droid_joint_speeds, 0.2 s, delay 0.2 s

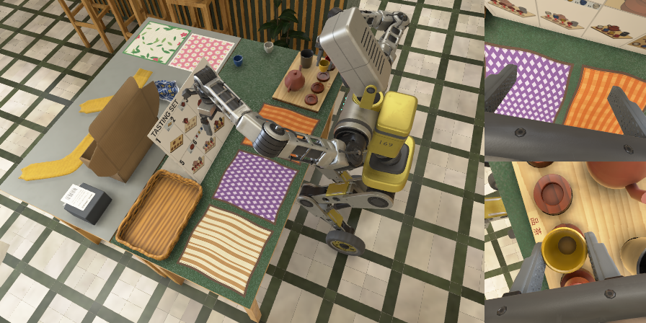R joints 124 100 -104 135 116 -93 -43, 263 -293 89, 4 37 -93, 99 -11 0, 46. L joints 131 29 -122 64 125 -98 27, 520 238 220, 0 0 -100, 0 -100 0, 110. Torso joints 237. Base. Camera 34 868 1186, 29 -44 -85, -91 -40 -10

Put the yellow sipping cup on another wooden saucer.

[-0.10, 0.08, -0.08, 0.06, -0.13, 0.10, -0.07, 0.61, 0.00, 0.00, 0.00, 0.00, 0.00, 0.00, 0.00, 0.00, 0.000, 0.000, 0.000, 0.00]
